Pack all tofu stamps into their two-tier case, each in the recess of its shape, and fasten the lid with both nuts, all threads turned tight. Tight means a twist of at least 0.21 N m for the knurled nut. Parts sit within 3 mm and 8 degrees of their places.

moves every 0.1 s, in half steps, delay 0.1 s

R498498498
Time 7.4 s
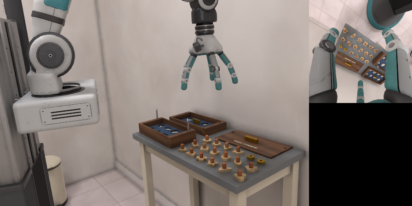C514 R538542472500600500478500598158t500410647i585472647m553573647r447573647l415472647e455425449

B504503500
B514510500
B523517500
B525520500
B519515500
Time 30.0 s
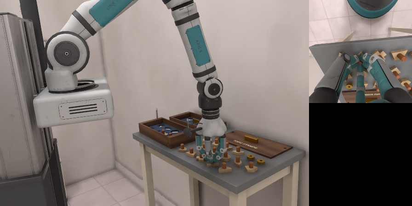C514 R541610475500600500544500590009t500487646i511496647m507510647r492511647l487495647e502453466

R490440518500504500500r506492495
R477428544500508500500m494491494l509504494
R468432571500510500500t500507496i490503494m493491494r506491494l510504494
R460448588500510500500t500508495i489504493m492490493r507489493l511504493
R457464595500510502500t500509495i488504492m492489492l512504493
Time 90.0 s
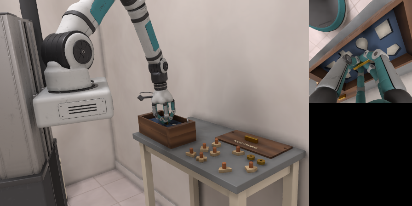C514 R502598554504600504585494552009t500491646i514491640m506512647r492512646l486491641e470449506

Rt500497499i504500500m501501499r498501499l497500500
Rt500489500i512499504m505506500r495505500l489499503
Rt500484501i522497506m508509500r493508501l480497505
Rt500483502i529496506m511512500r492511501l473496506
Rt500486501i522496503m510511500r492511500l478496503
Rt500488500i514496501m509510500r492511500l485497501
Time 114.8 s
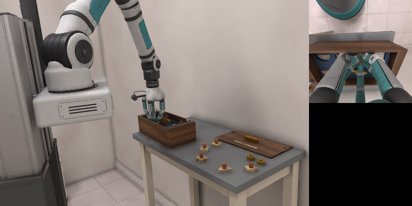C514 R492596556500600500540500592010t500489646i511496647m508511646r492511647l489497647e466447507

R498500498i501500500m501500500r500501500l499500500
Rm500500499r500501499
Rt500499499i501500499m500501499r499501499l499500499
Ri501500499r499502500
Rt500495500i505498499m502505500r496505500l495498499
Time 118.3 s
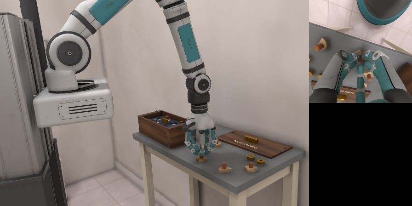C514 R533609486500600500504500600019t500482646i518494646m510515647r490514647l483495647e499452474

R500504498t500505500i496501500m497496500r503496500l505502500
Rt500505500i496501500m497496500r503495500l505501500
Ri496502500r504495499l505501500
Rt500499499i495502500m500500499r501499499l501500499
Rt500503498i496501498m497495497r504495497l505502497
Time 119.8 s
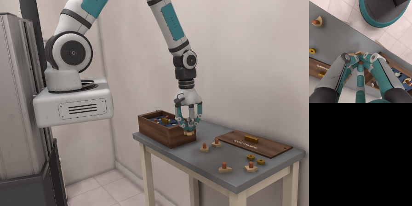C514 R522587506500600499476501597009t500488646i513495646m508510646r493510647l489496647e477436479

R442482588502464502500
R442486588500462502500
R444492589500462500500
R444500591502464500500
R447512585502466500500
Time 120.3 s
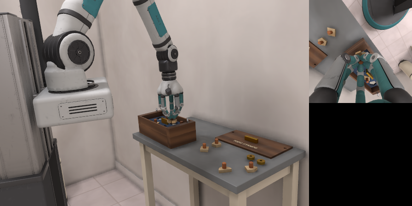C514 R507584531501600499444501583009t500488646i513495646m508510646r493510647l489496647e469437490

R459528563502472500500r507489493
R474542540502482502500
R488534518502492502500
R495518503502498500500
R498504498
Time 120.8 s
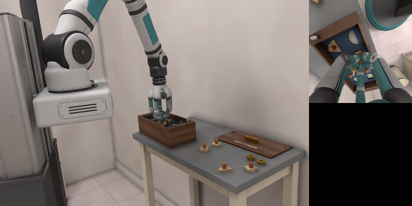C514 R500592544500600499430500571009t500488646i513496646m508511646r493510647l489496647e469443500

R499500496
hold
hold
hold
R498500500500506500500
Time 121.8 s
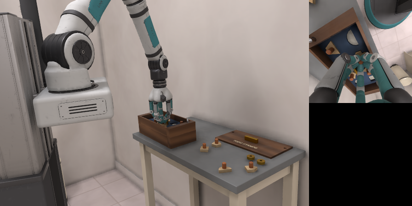C514 R500595545500600500434500575009t500488646i513496646m508511646r493510647l489496647e470445501

hold
Rm493490494r507488493
hold
hold
R498500498t500504498i494502497m496495497r503494496l506502497
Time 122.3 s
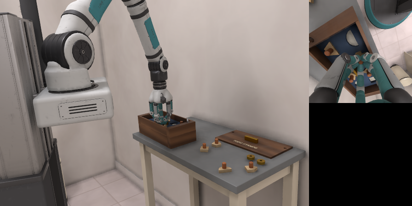C514 R500596545500600500434500575009t500488646i513496646m508511647r493510647l489496647e470445502

Rt500501500i499500500m500500499r500500499l500501500
R498500498t500499500i501500500m500501500r500501500l499500500
Rm500501500r500501500
Rt500499499i501500499m500500499l499499499
Rt500499499i501500499m501501499r499501499
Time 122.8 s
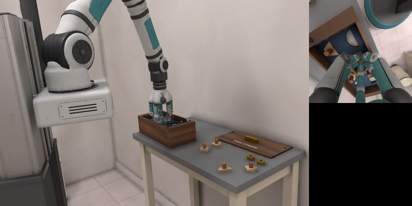C514 R500596545500600500434500575013t500486647i514495647m509512647r492511648l487496647e470446502

R498496498t500495499i505498499m503504499r497504499l495498499
R498492498t500492500i507498500m505507500r494508499l492498500
R501474496t500494501m504505501r495506500
R504456491i503499501m502503501r497504500
R519450465r499501500l498499500
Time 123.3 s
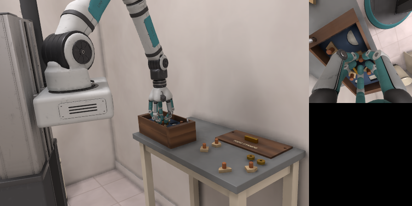C514 R500591544500600500434500575028t500479647i521493646m513518647r487518647l480494646e469442499

R537456436500498500500
R549476418500496500500
R554494411500494500500
R554508411500492500500
R554516411500492498500
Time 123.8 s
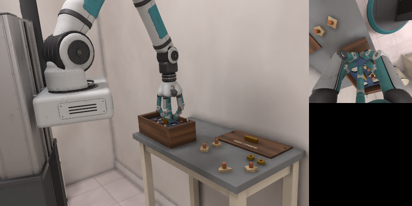C514 R513586523499600501430499572028t500479647i521493647m513518647r487518646l479493646e473437486

R552520410498494498500
R552522410498494500500
R554524411498494500500
R554524411500494498500
R552524410500492498500
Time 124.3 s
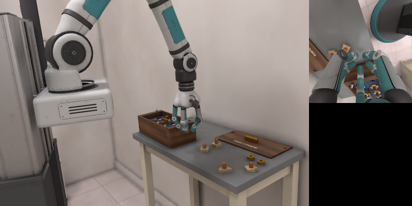C514 R527593499499600501426499568028t500479647i521493647m513518647r487518646l479493646e485440476

R552526412498492498500
R552526412498494500500
R554526413498494500500
R554526411498494498500
R549526414500494498500
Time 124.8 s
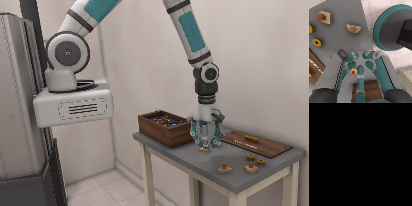C514 R542601475500600500422500563028t500479647i521493647m513518647r487518646l479493646e497447465

R543522427500496500500
R533520443498496500500
R516516469
R504512491
hold
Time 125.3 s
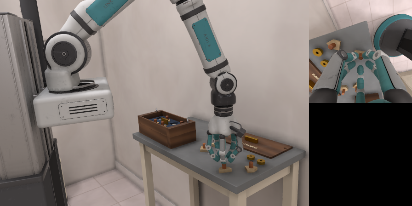C514 R549606463500600500420500560028t500479647i521493647m513518647r487518646l479493646e503452458

R498500500
hold
hold
R496508499t500502500i498501500m499498500r501499500l501500500
R496516499t500505500i495502500m497495500r503496500l504501500
R496516499t500505500
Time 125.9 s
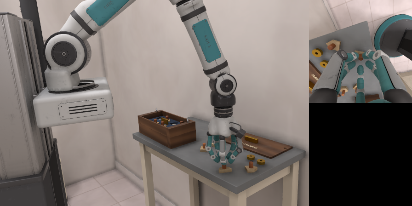C514 R548608463500600500420500560026t500480647i520493647m513517647r487517646l480493646e504454458

R498512498t500506499i495502499m496495499r503496500l504501500
R498510498t500506500i495502500m496495499r503496500l504502500
Rt500505500i495502500m496495500r503496500l504502500
Rt500504500i495501500m497496500r503496500l504502500
Rt500500499i494502500m500500499r501499500l505501500
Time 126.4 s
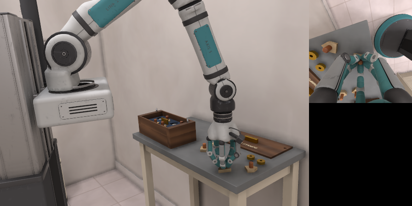C514 R548611463500600500420500560012t500487647i513496647m508511647r491512647l485496647e505455458

R500500500t500500499i496501499m500500499r500500499l505501500
Rt500505498i495502497m496494497r504495497l504501498
R498498500t500508496i491503493m493490494r506491494l508503494
R493482507500504500500t500511495i487504491m490487492r509488492l512504491
R484466519500512500500m491488492
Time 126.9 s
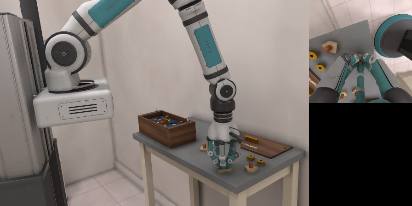C514 R548610463500600500421500561010t500488647i511497647m508510647r492511647l487496647e505454459

R469456545500522500500l511503493
R454452570500528500500
R447450581500532500500
R447450583502534500500
R447450581502534500500
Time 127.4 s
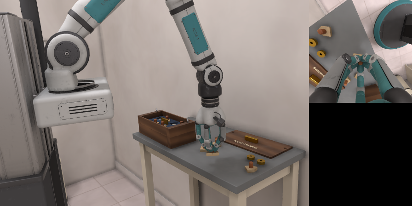C514 R538598479500600499437501578009t500489647i511497646m507510647r492511646l487496646e492443468

R447450581502534500500
R447450581502534500500
R447450581502534502500
R447450581500534502500i488503493l510503494
R447452581500534500500
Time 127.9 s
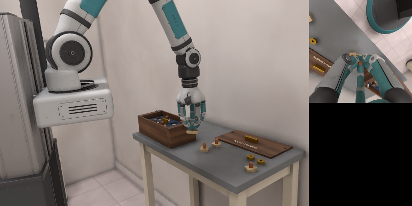C514 R525585502500600500465500594009t500489647i511497647m507510647r492511646l487496646e476435476

R447452581502534500500
R447452581502534502500
R447456581502532502500
R450472578502532500500
R465524556502534500500t500510494m491488491
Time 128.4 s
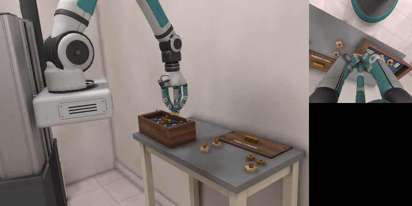C514 R511573525500600499496501600009t500489647i511497647m507510647r492511646l487496646e464431481

R480576529502532502500
R494592511502526502500i489503494l510503495
R498578502502518500500
R496548497
R498522498
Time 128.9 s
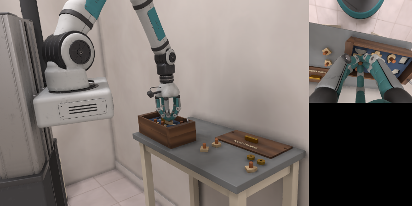C514 R507591532500600499519501598009t500489647i511497647m507510647r492511646l487496646e473441493

hold
R498500498
hold
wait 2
R498500498500502500500
R498504498500504500500
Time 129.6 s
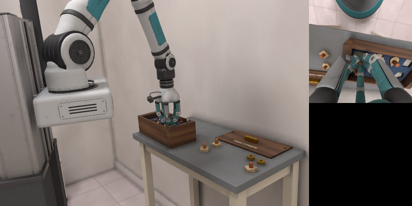C514 R507593532500600500519500598009t500489647i511497647m507510647r492511646l487496647e473442494

R498506500t500511494i490502494r508488492l509502495
R498508500
R498510498
R498510498
R498506498
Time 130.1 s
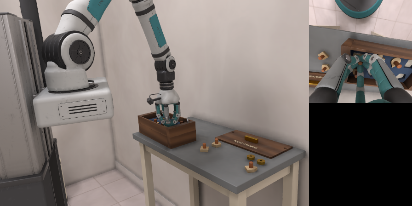C514 R507595532500600500521500598009t500488647i511496647m507510647r492511646l487495647e475443495

hold
hold
Ri491502495r508489493
R498500498t500505497i495501498m496494496r504495497l504501498
Rt500499500i501500500m500500501r500499500l499500500
R498500498m500501500r500501500
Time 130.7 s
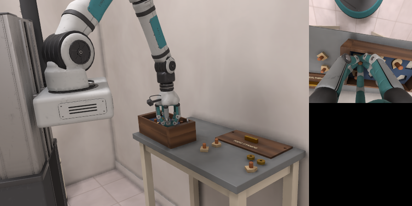C514 R507596532500600500521500598010t500488647i511496647m507510647r492511647l487495647e475444496

R498500498m500501500r499501500l499500500
Rt500500499i501500500m500501499l499500500
Rt500499500i502499500m501501499r499501499l498499500
R498498498t500494500i506498499m503504499r497504499l494498500
R498494498t500490500i510496499m505507499r495507499l490497500
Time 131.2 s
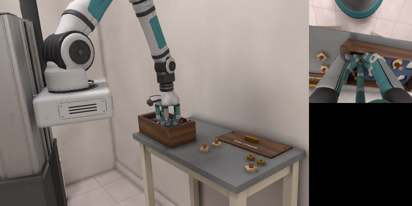C514 R507596532500600500521500598014t500486647i513496647m509512647r490513647l486495646e475444496

R499474496t500493500i511496500m504505500r496505500l489497500
R503454493i510496501r498503501l489497501
R521438476i504499501r500500501l497499501
R540438453i499501501l502501501
R558464434i497501500l505501500
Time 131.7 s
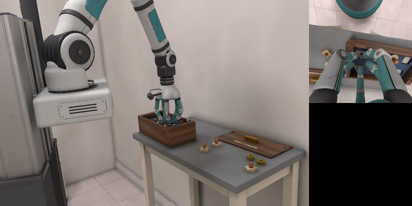C514 R510586529500600500521500598028t500478647i524492646m513517646r487518647l475492647e471437487

R568496424i497501500
R570518422
R570526422
R570528422
R569526420
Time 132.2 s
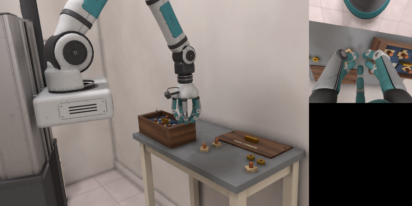C514 R528587508499600500521500598028t500478647i521493647m513517646r487517647l479493646e483440478

R571526420
R571526420
R568528422
R568526422
R570526422
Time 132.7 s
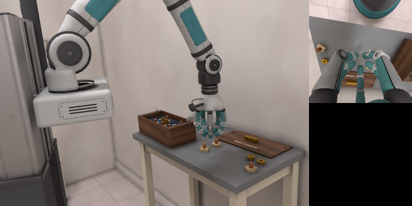C514 R547595487499600500521500598028t500478647i521493647m513517646r487517647l480493646e496447469

R571526420
R571528420
R568526424
R558524434
R545520448
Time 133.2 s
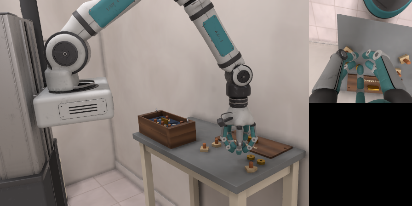C514 R566603466499600500521500598028t500478647i521493647m513517646r487517647l480493646e508458458

R524516470
R506512491
R498506500
hold
hold
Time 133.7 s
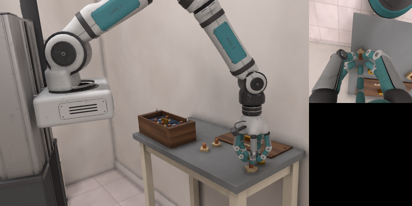C514 R570606460500600500521500598028t500478647i521493647m513517646r487517647l480493646e510462456

hold
hold
hold
R498498500
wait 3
R500506498t500504500i497501500m498498500r503497500l503501500
R500514498t500506500i495502500m497496500r503496500l504502500
R498518498r503496500l504502500
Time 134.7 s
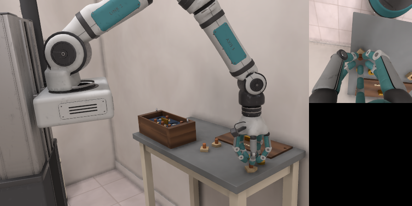C514 R571608461500600500521500598023t500481647i519494647m512516647r489516647l481494647e511463456

R498514498t500506500i495502500m497496500r503495500l505502500
R498508498t500506500i495502500m497496500r503495500l505501500
R498504498t500506500i495501500m497496500r504495500l505501500
Rt500506500i495502500m497496500r504495500l505502500
Rt500501499i499500499m500500499r501499499l505502500
